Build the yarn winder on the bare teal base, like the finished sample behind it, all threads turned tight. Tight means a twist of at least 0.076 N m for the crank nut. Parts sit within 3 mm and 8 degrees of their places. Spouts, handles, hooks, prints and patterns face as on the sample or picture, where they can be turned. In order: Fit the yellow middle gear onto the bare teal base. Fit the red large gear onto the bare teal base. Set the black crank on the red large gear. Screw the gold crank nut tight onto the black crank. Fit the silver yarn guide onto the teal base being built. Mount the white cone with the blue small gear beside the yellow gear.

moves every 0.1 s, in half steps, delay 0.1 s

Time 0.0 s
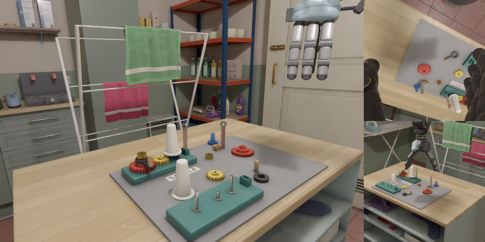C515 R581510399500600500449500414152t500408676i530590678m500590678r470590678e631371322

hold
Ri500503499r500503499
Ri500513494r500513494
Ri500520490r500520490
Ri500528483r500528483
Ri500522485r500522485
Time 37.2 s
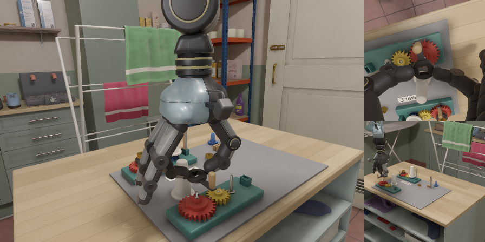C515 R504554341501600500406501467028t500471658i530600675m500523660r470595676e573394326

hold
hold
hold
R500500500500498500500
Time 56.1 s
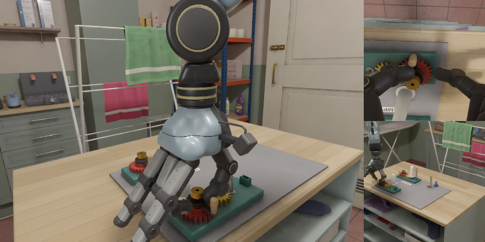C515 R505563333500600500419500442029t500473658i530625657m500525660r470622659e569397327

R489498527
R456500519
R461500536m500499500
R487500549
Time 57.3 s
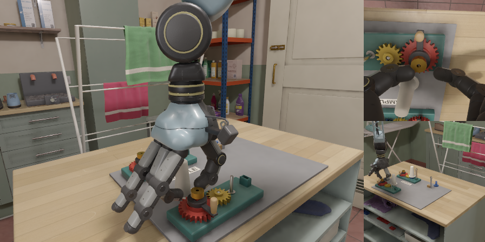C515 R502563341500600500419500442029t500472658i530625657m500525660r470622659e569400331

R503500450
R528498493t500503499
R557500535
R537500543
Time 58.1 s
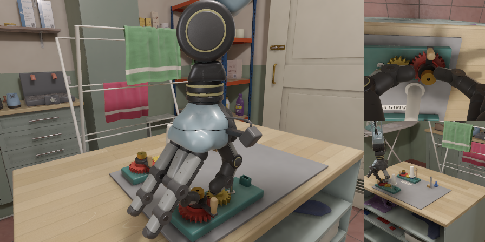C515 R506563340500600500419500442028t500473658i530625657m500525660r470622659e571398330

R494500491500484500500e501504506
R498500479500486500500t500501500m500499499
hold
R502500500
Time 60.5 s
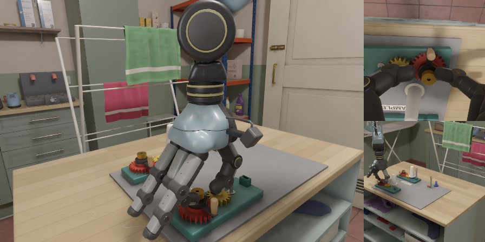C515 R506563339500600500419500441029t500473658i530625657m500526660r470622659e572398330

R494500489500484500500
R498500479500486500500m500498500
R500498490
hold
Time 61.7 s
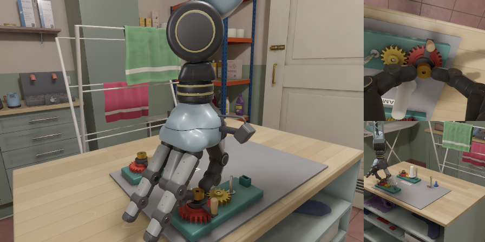C515 R504562340500600500430500429020t500476658i530625657m500520660r470621660e572400333

R500500500500506500500t500506497i500495504m500492495r500499501
R500500500500520500500t500509496i500491507m500488494r500495504
R500500500500532500500i500492507r500493506
R500498500500538500500t500508497i500492506m500488495r500492506
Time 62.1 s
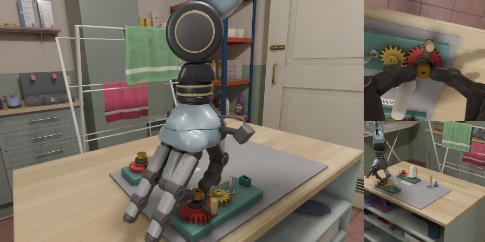C515 R504563340500600500427500432018t500477657i530620661m500518659r470619662e571399332

R500498500500536500500i500492506r500493505
R500500500502534500500i500492505r500495503e494496489
R500500500502524500500i500492505m500488494
R500500500500512500500t500508496i500492505r500501499
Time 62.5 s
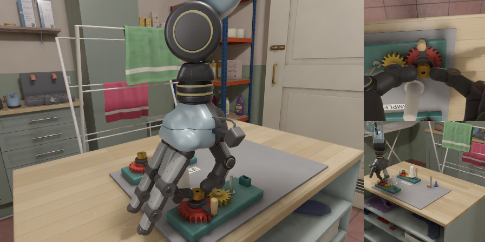C515 R504563340500600500412500452017t500477658i530610668m500518660r470607671e569398329

Ri500492505
hold
hold
R500498500t500504498i500500499m500494497r500503498
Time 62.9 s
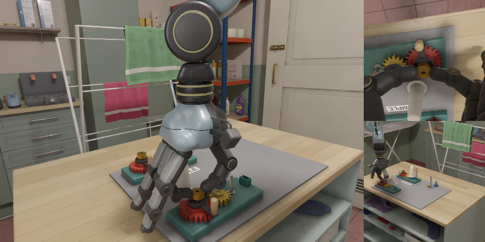C515 R504563340500600500410500456017t500477658i530601674m500518659r470603673e569398329

Rt500500501i500503498m500499500r500501500
Rt500499500m500501500
R500498498
Rt500499499i500501500m500500499
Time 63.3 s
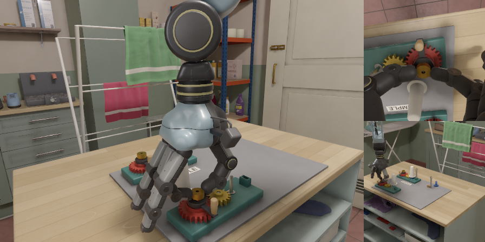C515 R504562340500600500410500456020t500476658i530603673m500519660r470603673e570398329

R500498500t500499499i500502499m500501499
R500494500t500495500i500504498m500506500r500503498
R502488502t500490501i500512492m500510500r500512492
R504472511t500489501i500513491m500512500r500513491
R508460526500502502500t500493500i500512491m500508500r500511492
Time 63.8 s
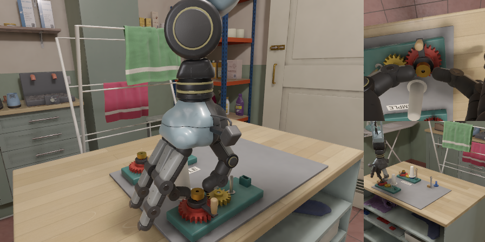C515 R504561340500600500410500456029t500472658i530608670m500524660r470607671e570398329

R517456552t500497500i500510492r500507494
R527462578500504502500i500508493r500505496
R529468597r500505496
R532472603498504502500
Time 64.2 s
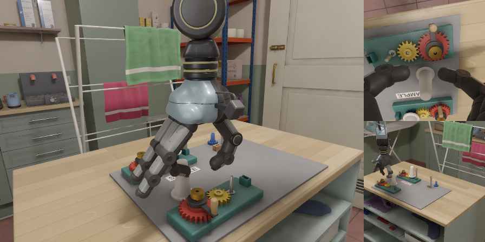C515 R507553349499600500409499458044t500465658i530622660m500532660r470616664e578394331

R534476606498504502500r500505496
R535476608r500505495
R534476608500504502500r500504496
R532478605500504502500r500504496
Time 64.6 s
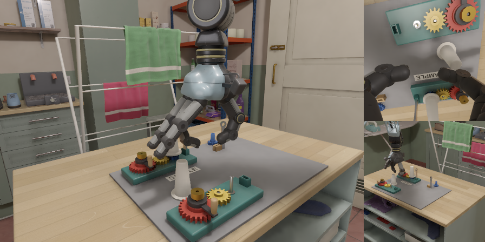C515 R513548371498600499408498460044t500465658i530624657m500532660r470621660e588395340

R534480606500504502500
R534482608500504502500
R534482608
R534482608500504502500
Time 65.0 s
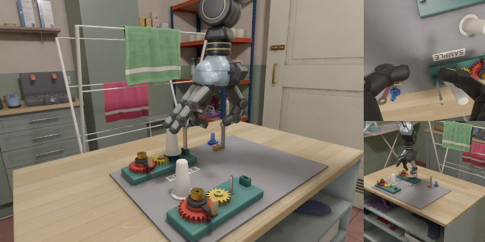C515 R520544392496600498407496462044t500465658i530624657m500532660r470621660e597398347

R534486608500506502500
R534490608
R533502601502504502500
R530514593
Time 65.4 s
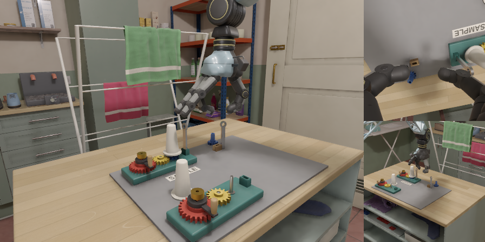C515 R526541414495600497406495465044t500465658i530624657m500532660r470621660e602405355

R521532563
R510544532500502500500e503538527
R501534508
hold
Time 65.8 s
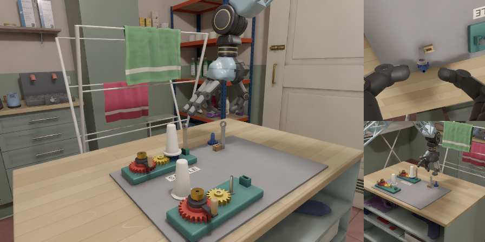C515 R531546428494600497406494467044t500465658i530624657m500532660r470621660e604413363

R500500498
hold
hold
R498510500t500501499m500497500r500504496
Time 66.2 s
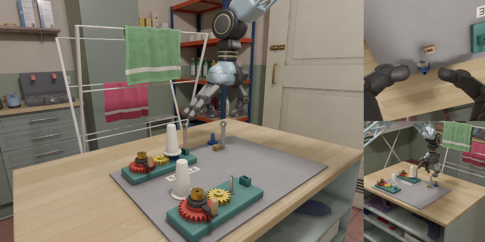C515 R531548428494600498406494467044t500465658i530624657m500532660r470621660e604414363

R498522498t500503499m500495500
R498538500t500503500
R500546500t500505500m500495500r500504496
R500546500t500505500m500495500
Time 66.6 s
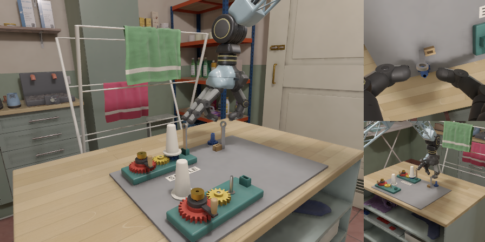C515 R531552428494600497406494467038t500467658i530624657m500528660r470620661e603416364

R500544498t500505500
R500540500t500504500m500495500
R500534500t500504500m500495500
R500526500
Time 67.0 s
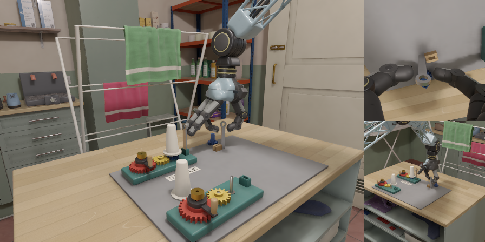C515 R530561428494600497406494467028t500471658i530624657m500523660r470620661e602421367

R500518500t500504500m500495501
Rt500504500m500496501
Rt500504500m500495500
Rt500504500m500494500
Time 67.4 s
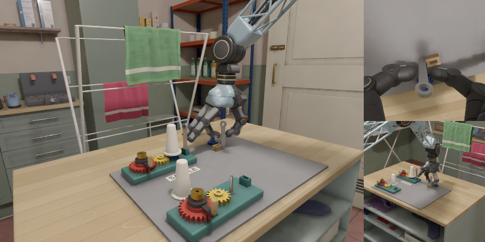C515 R530565428494600497406494467019t500475658i530624657m500518660r470620661e601424368

Rt500505500m500494500
Rm500495500
Rt500500499m500499499
Rt500502498i500498502m500495497r500504497
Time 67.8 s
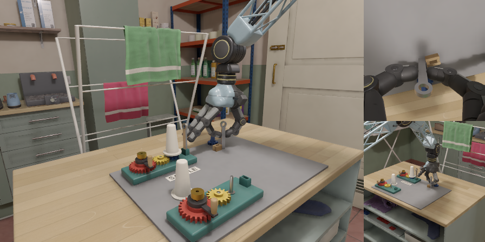C515 R530565428494600498406494467010t500479659i530624657m500512661r470620661e601424368

Rt500505496i500493505m500491494r500499500
Rt500507496i500493506m500488493r500495504
R500494500i500492506m500490494r500492506
R500486500t500507497i500492506m500489495r500492506
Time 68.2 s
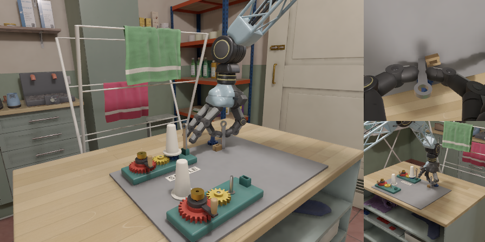C515 R530565428494600498406494467008t500480657i530618662m500511659r470618663e601424368

R500472500i500492506r500492506
R500460498i500492505r500492505
R500448498i500492505m500489494r500492505
R500442498i500492505r500494504
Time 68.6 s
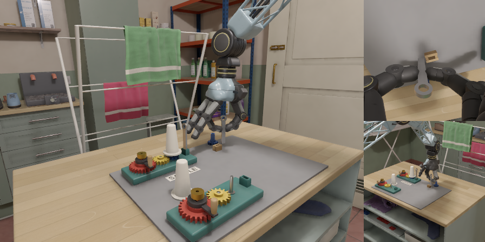C515 R530559428494600498406494467007t500480658i530609669m500511660r470608670e602421366

R500434488500508500500i500492505r500493504
R500430465500520500500i500492504r500495503
R501436435500534500500i500493503r500498501
R500458407500548500500i500495502r500498501
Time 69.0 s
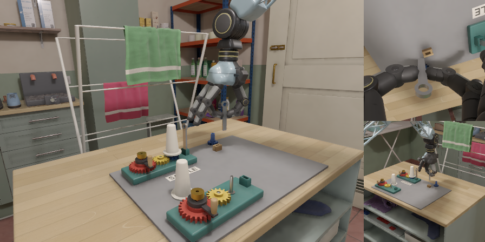C515 R530546424494600499403494476007t500480658i530599674m500511660r470601674e603411361

R501482391498558500500
R500496384498562500500e476436429
R503504383498562500500e470442430
R503508383498562500500e464448427
